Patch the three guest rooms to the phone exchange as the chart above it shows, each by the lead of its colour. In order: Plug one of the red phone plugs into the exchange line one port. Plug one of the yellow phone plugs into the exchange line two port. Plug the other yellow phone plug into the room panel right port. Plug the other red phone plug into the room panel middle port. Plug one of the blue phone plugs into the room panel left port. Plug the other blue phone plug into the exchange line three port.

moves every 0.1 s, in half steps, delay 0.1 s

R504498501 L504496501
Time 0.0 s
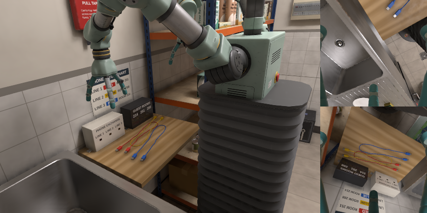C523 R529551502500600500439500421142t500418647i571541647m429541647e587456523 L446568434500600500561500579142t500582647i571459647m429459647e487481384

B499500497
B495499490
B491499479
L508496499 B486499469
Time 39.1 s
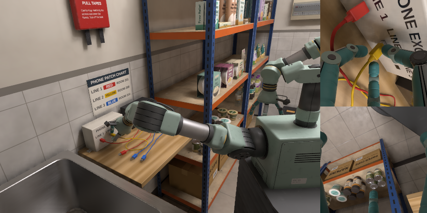C523 R624624484500600500400500501142t500418647i571541647m429541647e675529451 L432637484442571541442429540019t500523647i513493647m487493646e487572397

Li491505498m510505498
Li488506496m511506497
Li488506495m512507496
hold
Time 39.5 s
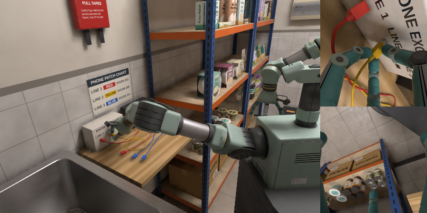C523 R624624483500600500400500501142t500418647i571541647m429541647e675529451 L433637484442571540442429541013t500523647i509495647m490495648e487572397

hold
hold
hold
L495494503
L489494505
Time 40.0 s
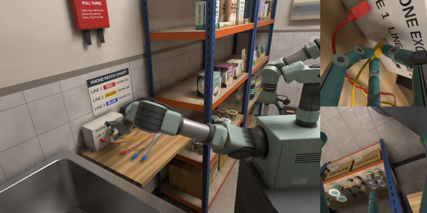C523 R624624483500600500400500501142t500418647i571541647m429541647e675529451 L433637484442571540442430541013t500523647i510496647m490495648e487572397

L485492507
L482492508
L481494511
L479496512
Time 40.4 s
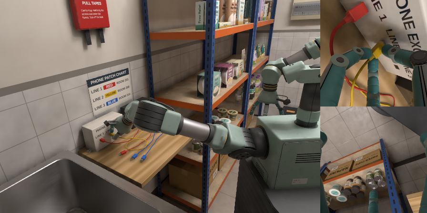C523 R624624483500600500400500501142t500418647i571541647m429541647e675529451 L431637485443571540442430541014t500523647i510494647m491493648e487573398

L484498509
L484500509
L486500509
L489500505
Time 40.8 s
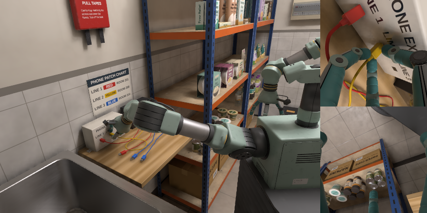C523 R624624483500600500400500501142t500418647i571541647m429541647e675529451 L431636485443571540441430541016t500523647i510492648m491491648e486573399

L495500503
L499502498
L501500497
hold
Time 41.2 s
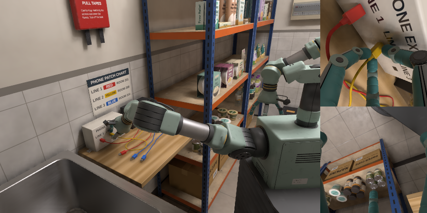C523 R624624484500600500400500501142t500418647i571541647m429541647e675529451 L431637485442571540442430541014t500523647i510494647m491493648e487573398

hold
hold
L500496500t500501500i512492499m487493498
L503496501t500506500i519487498m479488497
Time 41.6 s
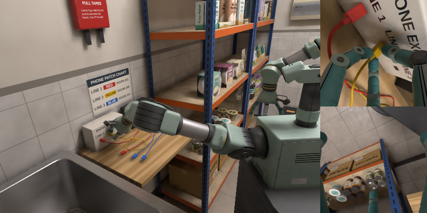C523 R624624483500600500400500501142t500418647i571541647m429541647e675529451 L432637485442571540442430541013t500523647i510495647m491495648e487573398

L504494500i521486498m477487496
L509490496i511494500m489493500
L511484490i502500501m499499501
L515478489i497502501m503502502
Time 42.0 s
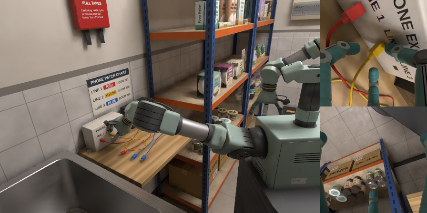C523 R624624484500600500400500501142t500418647i571541647m429541647e675529451 L432636485442571541442429540047t500529647i528484646m471483646e487572397

L521466493i497502501m503502501
L531452501501502502500
L547444520504514505500m501501500
L561440542509530509500
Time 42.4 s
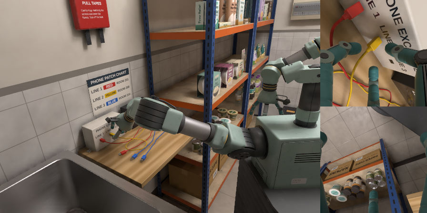C523 R624624484500600500400500501142t500418647i571541647m429541647e675529451 L436630485442570541443429541042t500529647i526485647m474485647e490568395

L572446566512548512500
L575456582514560511500
L578470596513564509500
L577480605512560508500
